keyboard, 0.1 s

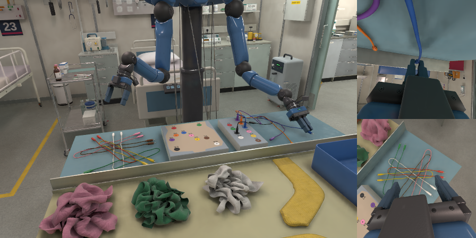R -325 406 1099, -31 80 -52, -86 0 50, 94. L 639 584 1080, 31 56 -77, 94 -4 34, 10. Base. Camera 630, -1 42 91, 100 3 0

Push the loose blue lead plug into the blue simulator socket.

L> a9 r11 e3 l3 x10
